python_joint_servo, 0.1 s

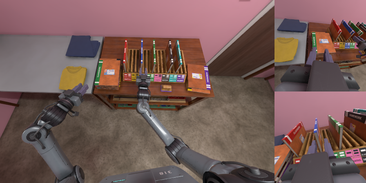R joints 4 -6 -30 91 41 -13 -5, 614 -107 167, 97 -17 -16, -18 -98 -3, 28. L joints -5 12 26 129 -68 -37 47, 496 273 256, 83 -34 -44, -37 -93 0, 28. Torso joints 462. Base. Camera 215 -8 790, 36 -5 -93, -14 -99 0
right.servo_j([0.065, -0.097, -0.518, 1.592, 0.721, -0.222, -0.094])
right.gripper.move(0.028)
left.servo_j([-0.095, 0.218, 0.446, 2.245, -1.179, -0.639, 0.822])
left.gripper.move(0.028)
torso.move(0.462)
base.move(0.000, 0.000, 0.000)

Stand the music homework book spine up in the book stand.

right.servo_j([-0.005, -0.064, -0.461, 1.732, 0.702, -0.314, -0.044])
left.servo_j([-0.094, 0.216, 0.444, 2.244, -1.177, -0.641, 0.820])
